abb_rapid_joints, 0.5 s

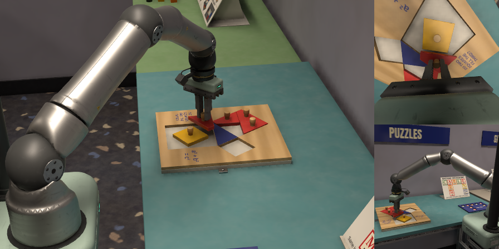R joints -46 56 14 67 -14 58 15, 435 527 55, 0 0 -100, -72 70 0, 16. Torso joints 519. Base. Camera 264 -1077 913, 7 87 -48, 99 -9 -3
MoveAbsJ [-45.8,56.4,13.9,66.9,-13.8,58.1,15.1], vmax, fine, tool0;
g_MoveTo 16.3;
Set_torso [519.0];
Set_base [0.0,0.0,0.0];

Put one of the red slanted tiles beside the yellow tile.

MoveAbsJ [-45.8,57.2,13.7,67.2,-13.9,57.0,15.2], vmax, fine, tool0;
g_MoveTo 0.4;
Set_base [0.0,-0.1,0.0];
